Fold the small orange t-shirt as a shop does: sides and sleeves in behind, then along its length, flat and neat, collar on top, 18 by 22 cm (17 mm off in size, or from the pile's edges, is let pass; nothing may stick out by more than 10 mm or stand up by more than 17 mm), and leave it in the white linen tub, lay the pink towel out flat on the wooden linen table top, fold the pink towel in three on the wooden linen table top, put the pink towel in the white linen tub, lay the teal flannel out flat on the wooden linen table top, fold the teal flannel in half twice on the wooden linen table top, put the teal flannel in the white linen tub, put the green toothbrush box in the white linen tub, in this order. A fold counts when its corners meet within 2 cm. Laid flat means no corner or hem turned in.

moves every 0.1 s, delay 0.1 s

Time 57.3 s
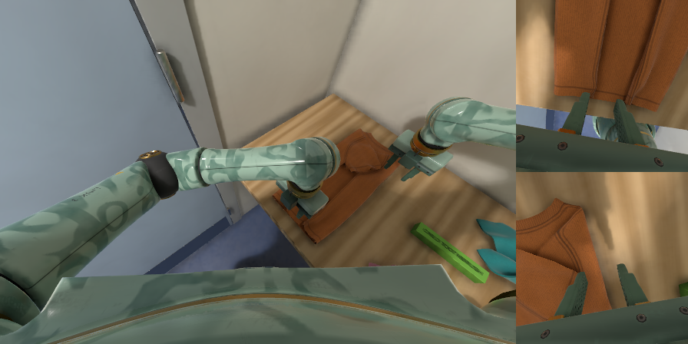C560 R603614319511599502561495421044e635532263 L526614292503600496561495421036e453573294

R499492500502490499500 L500491500501510500500
R497492500503488499500 L499491501501512500500
R496492499504487499497 L499491501501514500500
R494492498504485499500 L498492503501515500500e502498501
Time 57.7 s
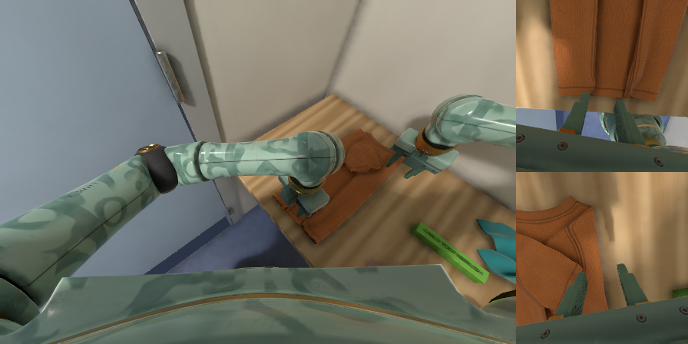C560 R603610320512599508572497431044e636532260 L525610292503600497549496413036e453570295

R492493497504485499500 L498492503501515501500e502499500
R490493496504485499500 L498493504501515501500
R489493495504485499500 L498493506501515500500
R488495495504485499500 L498494506501514500500
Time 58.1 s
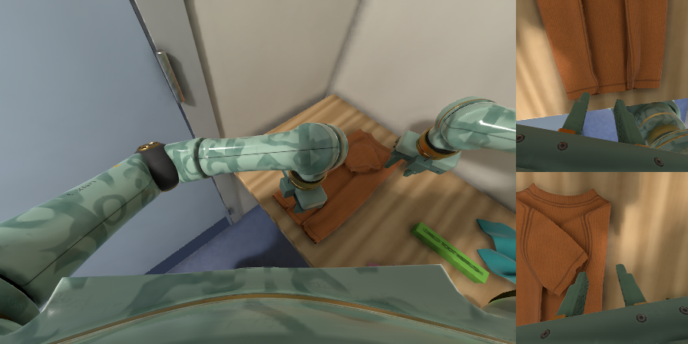C560 R599607318510598517586500449041e637532256 L525607294501600498527497404036e454569296

R487496495504486499500 L497495506501514500500
R487496494504487499500 L498496506501513500500
R487496494503488499500 L498497506501512500500
R487498495503490499500 L498497506501511500500
